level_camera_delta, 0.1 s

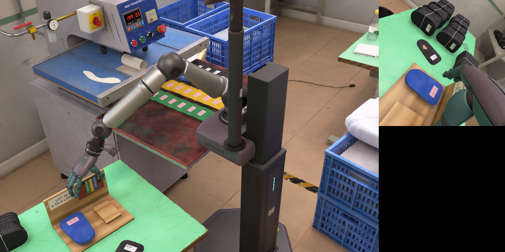R -441 1109 1185, 0 100 1, -71 0 -70, 96, tips 16 -18 120, 21 107 123, 4 112 123, -13 113 119, -28 110 98. Base. Camera 1296, -3 58 82, 100 5 0

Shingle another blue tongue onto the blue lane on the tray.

R479547467500502500500t500500500i500504498m500500500r500500500l500500500 B500500500
